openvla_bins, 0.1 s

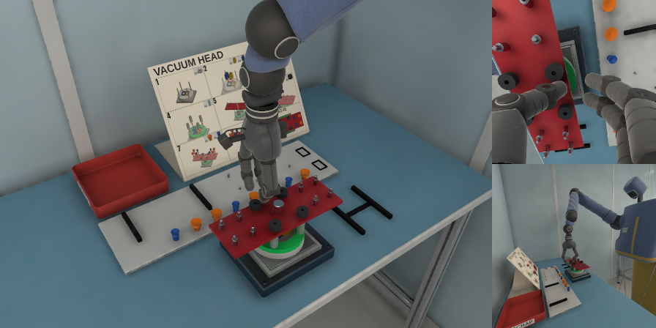R 30 51 910, 1 78 62, -32 -59 74, 23, tips 0 -21 176, 15 25 178, -15 24 178. Base. Camera 755, 0 -78 -63

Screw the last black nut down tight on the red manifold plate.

123 132 123 128 128 128 48 128 128 128 128 128 128 128 128 128 128 128 128
